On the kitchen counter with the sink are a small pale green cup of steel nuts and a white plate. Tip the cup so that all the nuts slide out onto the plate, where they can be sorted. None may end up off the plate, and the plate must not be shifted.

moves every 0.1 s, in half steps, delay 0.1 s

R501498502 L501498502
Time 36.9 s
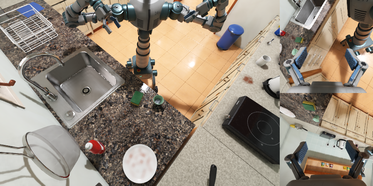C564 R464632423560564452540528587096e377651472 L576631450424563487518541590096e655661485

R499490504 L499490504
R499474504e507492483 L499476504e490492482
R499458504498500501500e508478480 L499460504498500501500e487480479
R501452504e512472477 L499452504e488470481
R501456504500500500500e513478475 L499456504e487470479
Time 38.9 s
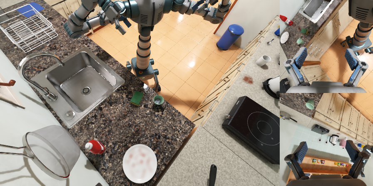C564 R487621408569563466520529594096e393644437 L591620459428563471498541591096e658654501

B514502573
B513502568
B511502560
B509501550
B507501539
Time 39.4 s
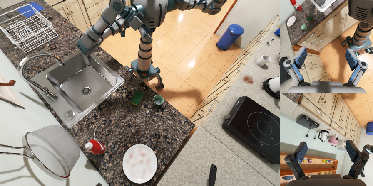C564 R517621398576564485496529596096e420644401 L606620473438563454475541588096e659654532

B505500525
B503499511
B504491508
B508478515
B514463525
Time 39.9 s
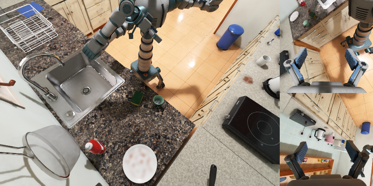C564 R526620396576564490488529595096e430644390 L609620477441562449469541586096e657654541

B518454532
B519452533
R487504492502500499500 B517457530
L499498504 B513469522
R507494517 B507486512
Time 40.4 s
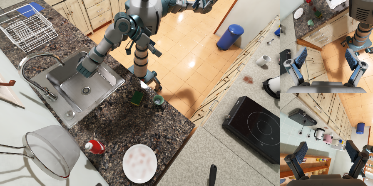C564 R523621371577563499478528594096e429644360 L595620462448564443460540582096e640653533

hold
hold
hold
hold
hold
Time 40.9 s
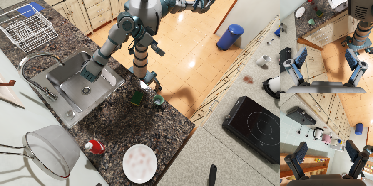C564 R527620374577564499477529593096e435644353 L599620465448562442458541581096e637655536

hold
hold
hold
hold
R506504494490496503500 L501498504 B500500500
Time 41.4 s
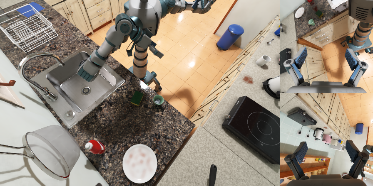C564 R525621371577564500477528593096e432644354 L596620462448563442459540582096e637654533

R513514483479492507500
R518530465464486512500
R523546448449480516500
R526558443442474523500
R522566445440470528500
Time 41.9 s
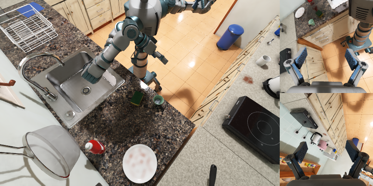C564 R530629362571570488462552577096e436646352 L597620463448563442458541581096e637654533

R517574448441468532500
R513576456444466535500
R509578463447464538500
R507580468450462539500
R502584474453458542500
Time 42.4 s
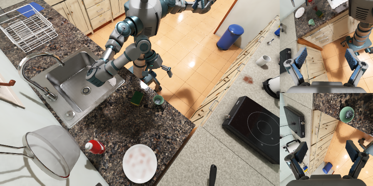C564 R534650349554579470426561527096e441651350 L597620463448563442458541581096e637654533

R498582480458456545500
R494578487462456546500
R490574495467456546500
R486568502470456545500
R486558509474458542500
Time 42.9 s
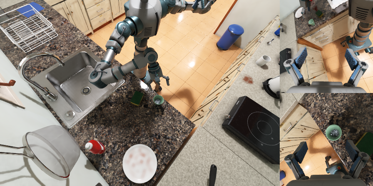C564 R534672344534584458407524474096e443656350 L597620463448563442458541581096e637654533

R488538508481470533500
R492520507490482520500
R496508506497492509500
R497502503499498503500
hold
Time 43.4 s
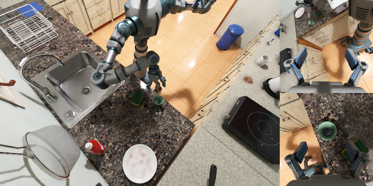C564 R532680346524585453411500454096e445658350 L597620463448563442458541581096e637654533

R498496501
hold
hold
R496496501
R497494503
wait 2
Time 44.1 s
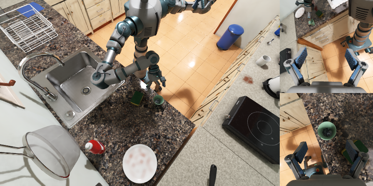C564 R531680346524585453411500454096e445658350 L597620463448563442458541581096e637654533

hold
R501510491
R505524482
R508540472
R512548467500500500500
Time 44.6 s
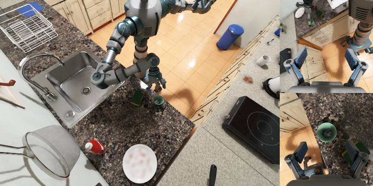C564 R533684343524585453411500454096e445659350 L597620463448563442458541581096e637654533

R513552469
R512550473
R511542475
R508534480
R506524487
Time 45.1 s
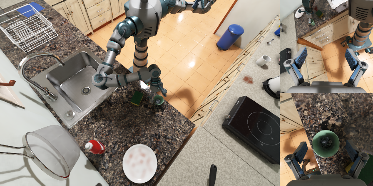C564 R536697335524585453411500454096e445664351 L597620463448563442458541581096e637654533

R504516492
R501506496
R500500500
hold
R499496503500500500460
R498496501500500500460
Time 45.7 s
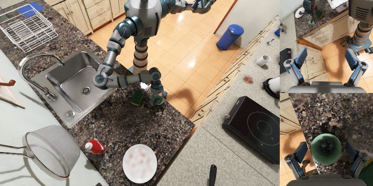C564 R537701333524585453411500454096e445665351 L597620463448563442458541581096e637654533

R498496501500500500460
R498498501500500500460
R499498503500500500490
R499498503500500500490
R499498503500500500490
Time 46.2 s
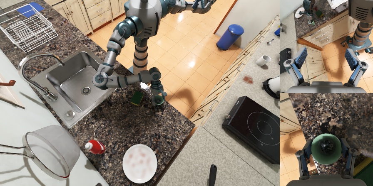C564 R537701333524585453411500454070e445665351 L597620463448563442458541581096e637654533

hold
hold
R498498501
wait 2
R498482501
R497466497499502498500
R492448475503514491500
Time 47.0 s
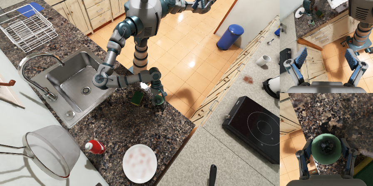C564 R537700333524585454411500454069e445665351 L597620463448563442458541581096e637654533

R485440452507530483500
R475452428509542474500
R470474413509546470500
R467490403509546468500
R466494402507544470500
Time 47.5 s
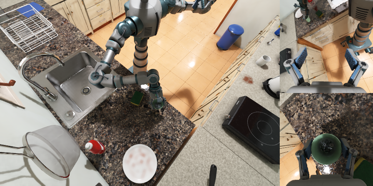C564 R533689318526584452404519481070e440660352 L597620463448563442458541581096e637654533

R464496402508540472500
R464496402506536473500
R466496402505534471500
R466496402505534471500
R464496402506534473500
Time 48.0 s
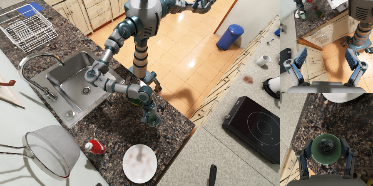C564 R524689291531580449412545518070e436659353 L597620463448563442458541581096e637654533

R467496403506534473500
R469496403505534471500
R467498403507536470500
R467500403509536468500
R469502403510538465500
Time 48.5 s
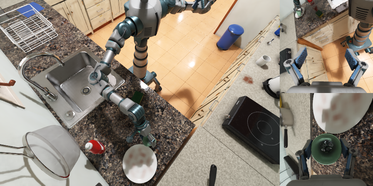C564 R515689264535576445438563547070e442661352 L596620462448563442458541581096e637654533

R471506409511540463500
R474510418515542462500
R477510436517542461500
R487506458516540465500
R493500479513530475500
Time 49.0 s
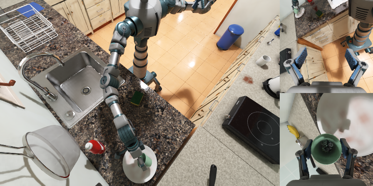C564 R507692240540571442484568572070e458662347 L596620462448563442458540581096e637654533

R499496496509518482500
R499494503503510491500
R499496504
hold
hold
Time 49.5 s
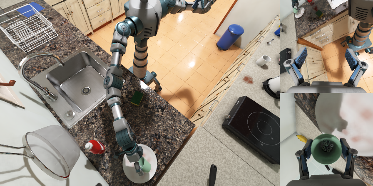C564 R506693237540569440506563577070e462661346 L596620462448563442458541581096e637654533

hold
hold
R502494508
R503494510
hold
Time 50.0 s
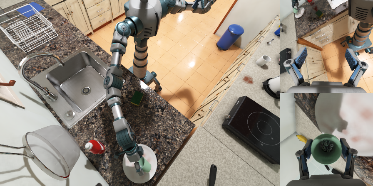C564 R506693237540570440505563577069e462661347 L596620462448563442458540581096e637654533

hold
hold
R499494504506508492500
R499494504513520481500
R501498502518530471500
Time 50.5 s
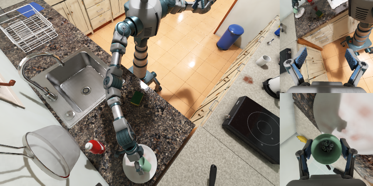C564 R506693237540570441511560579069e462662347 L596620462448563442458540581096e637654533

R503500501523538465500
R504502501523542461500
R503504503523542459500
R501506504520540458500
R501506502518536457500
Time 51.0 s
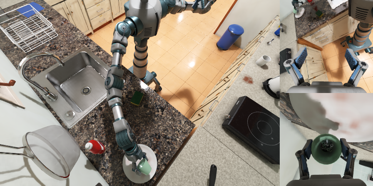C564 R507695236543568441557531576070e464663347 L596620462448563442458540581096e637654533

R501506502509530457500
R503506503500522460500
R501500504492514467500
R501496504488508475500
R503494503488504481500
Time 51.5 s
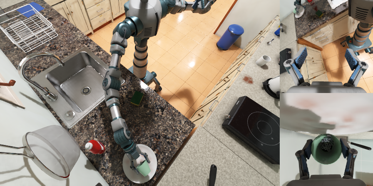C564 R507697236552552432578504562070e458671350 L596620462448563442458540581096e637654533

R505492503486500483500
R504490501484500484500
R504490499482500485500
R504486499481500485500
R504484499481500485500
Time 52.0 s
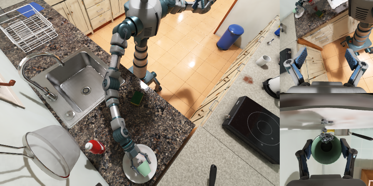C564 R508696235558533426579500562070e456677353 L596620462448563442458540581096e637654533

R506482498481500485500
R506482498481500485500
R504486501483500487500
R501490504486500490500
R501492504492500494500
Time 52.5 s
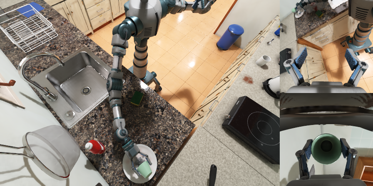C564 R509694234561513422579500561069e461683355 L596620462448563442458540581096e637654533

hold
hold
hold
R499488504495500512500
R500480506488500529500
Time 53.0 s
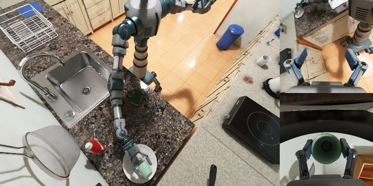C564 R509693233561510421579501561069e463684356 L596620462448563442458540581096e637654533

R500474513480496550500
R502472520475492565500e457478497
R508472537473486572500e448478500
R513478555473484574500e441478506
R517486572473480574500e438480509
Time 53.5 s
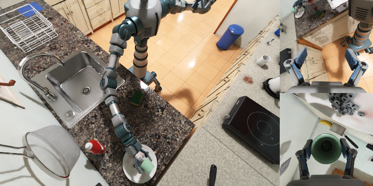C564 R511688239556526421559553560069e451680355 L596620462448563442458540581096e637654533

R521490586475476573500
R525496599477472572500
R528498608477470572500
R531498616479468572500
R533498622481464571500
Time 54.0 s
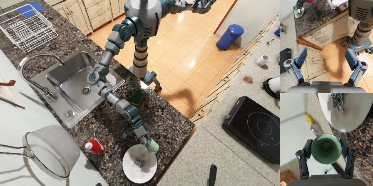C564 R518687263549545425495587549069e434673359 L596620462448563442458540581096e637654533

R533498624482462569500
R533498624483460566500
R533496624487458563500
R533496624487456563500
R533496622487452565500
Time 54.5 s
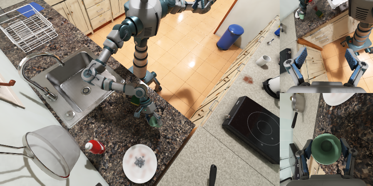C564 R527688296541561432431569521069e429663358 L596620462448563442458540581096e637654533

R533496617489448564500
R531496610492446561500
R528500600494444561500
R525516591500442559500
R521532579506444553500
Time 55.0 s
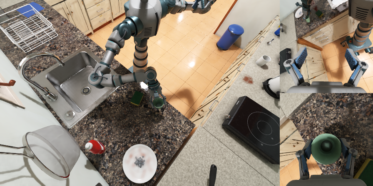C564 R535689325531576443405519474069e439665354 L597620463448563442458541581096e637654533

R512546551507462536500
R504550520505484515500
R499536504504496505500
R496518501
R498504501
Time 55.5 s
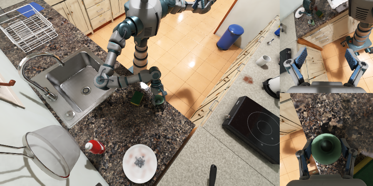C564 R537700334524585453411500454069e446669352 L597620463448563442458541581096e637654533

hold
R499496503
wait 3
R497498499
R497498497
hold
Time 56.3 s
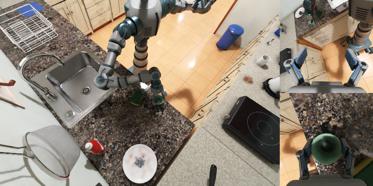C564 R537701333525585453411500454069e445669353 L597620463448563442458541581096e637654533

hold
hold
R498498501500500500526
hold
hold
hold
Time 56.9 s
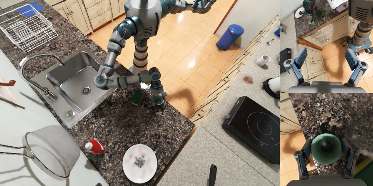C564 R537701333524585453411500454081e445669353 L597620463448563442458541581096e637654533

hold
hold
R497492505
R495480510
R489462518
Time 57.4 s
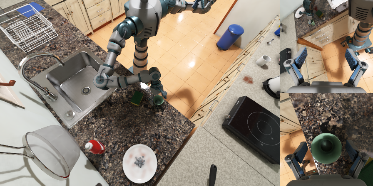C564 R537700334524585453411500454096e445669353 L597620463448563442458541581096e637654533

R484442528
R479426538
R477418541
R479418538
R480418536e510462486
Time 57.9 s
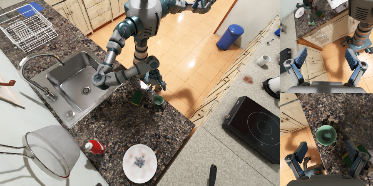C564 R532683342525585453411500454095e445664351 L597620463448563442458541581096e637654533

R481426533e508448487
R485444526e505452490
R490464516e500466494
R496482506
hold
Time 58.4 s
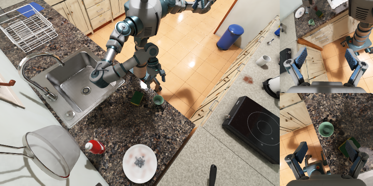C564 R529668349525585453411500454095e446652348 L597620463448563442458541581096e637654533

hold
hold
hold
hold
hold
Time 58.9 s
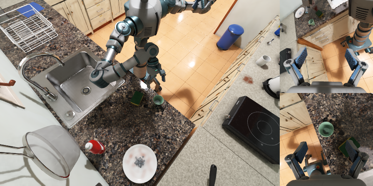C564 R529668349524585453411500454096e446652348 L597620463448563442458541581096e637654533

hold
hold
hold
hold
hold
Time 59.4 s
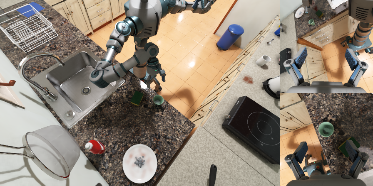C564 R529668349524585453411500454095e446652348 L597620463448563442458541581096e637654533

done
